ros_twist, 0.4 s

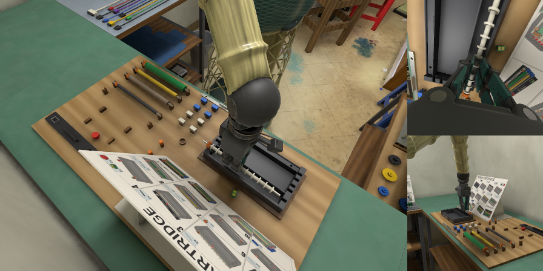R 742 245 87, 0 0 -100, 99 -15 0, 16. Camera 986 290 585, -45 -26 -85, -51 86 1

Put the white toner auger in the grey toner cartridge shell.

twist: {linear: {x: 0.003, y: 0.045, z: -0.009}, angular: {x: 0.00, y: 0.00, z: 0.00}}
gripper: {position: 0.009}
